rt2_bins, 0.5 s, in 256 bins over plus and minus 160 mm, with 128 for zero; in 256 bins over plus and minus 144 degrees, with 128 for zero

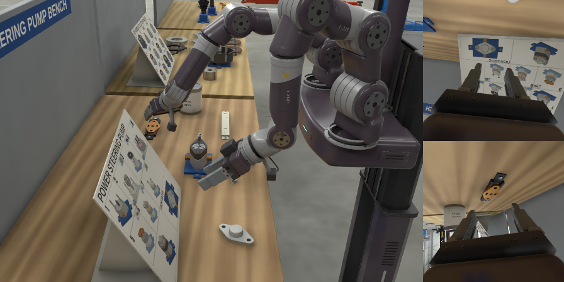R 601 -229 102, 37 -66 -65, 87 49 0, 77. L 414 246 149, 75 -13 -65, 17 99 0, 52. Base. Camera 394 1160 729, 1 -89 -46, -100 -3 2

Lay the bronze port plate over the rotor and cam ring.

0 143 106 102 128 128 122 46 128 128 128 128 128 128 115 128 128 128
